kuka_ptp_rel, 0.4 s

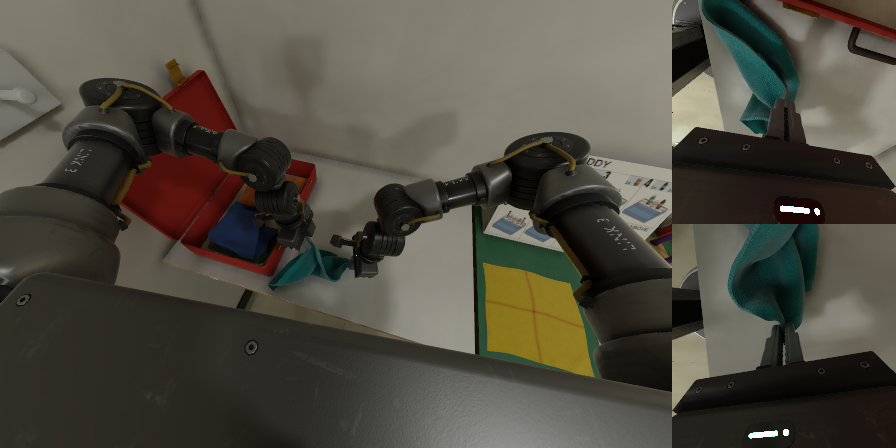R joints 80 6 -114 112 -56 -25 -93, 374 6 871, 7 25 -97, 97 21 12, 6. L joints 85 30 -109 124 -63 -17 84, 395 144 919, 2 -19 -98, 99 -10 4, 3. Torso joints 818. Base. Head 10 58. Camera 118 12 1500, 52 9 -85, 17 -98 0

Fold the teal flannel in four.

R: PTP_REL {A1 6.55, A2 3.08, A3 2.18, A4 6.54, A5 -5.20, A6 2.38, A7 9.91}
R: GRIP(7.1)
L: PTP_REL {A1 4.95, A2 -4.71, A3 1.21, A4 0.18, A5 -4.08, A6 2.49, A7 6.20}
L: GRIP(0.8)
